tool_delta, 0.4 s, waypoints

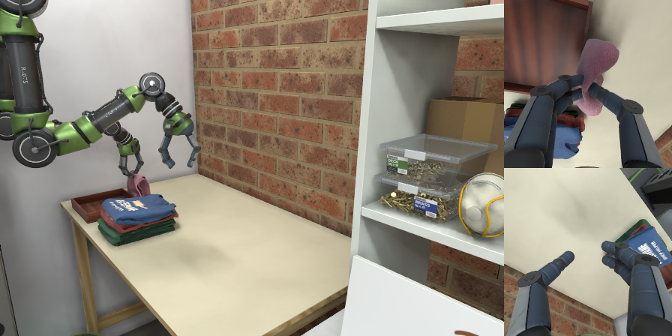R -219 290 1101, 0 100 0, -100 0 8, 40, tips 0 -29 145, 12 28 147, -12 28 146. L -512 455 1540, 3 100 2, 70 -4 72, 2, tips 0 8 144, 12 -12 146, -12 -11 146. Base. Camera 587, 0 27 96, 100 0 0

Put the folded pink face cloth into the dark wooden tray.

R500500500500500500501t500500500i500500500m500500500 L515385544476498510498t500472482i500522489m500523489 B500500500
